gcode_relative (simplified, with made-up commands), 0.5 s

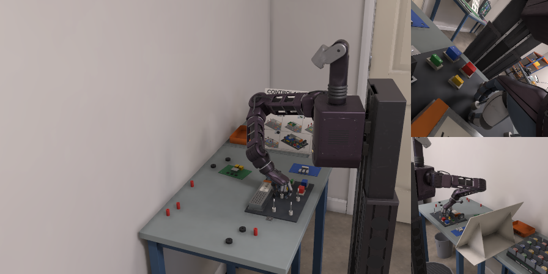R 234 -58 19, -4 7 -100, -96 26 6, 27, tips 12 19 104, 20 59 105, 6 60 105, -9 35 50, -18 35 45. Base. Camera 204 1527 992, 18 -89 -41, -98 -18 -5

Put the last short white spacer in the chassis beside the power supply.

G91 G1 X-0.2 Y0.0 Z10.1 A0.0 B0.0 C0.0 S30.3
M100 (thumb) -0.1 -1.4 0.7
M100 (index) 0.0 -1.0 -0.2
M100 (middle) 0.0 -1.2 -0.2
M100 (ring) 0.2 -1.2 4.7
M100 (little) -0.1 -0.1 3.0
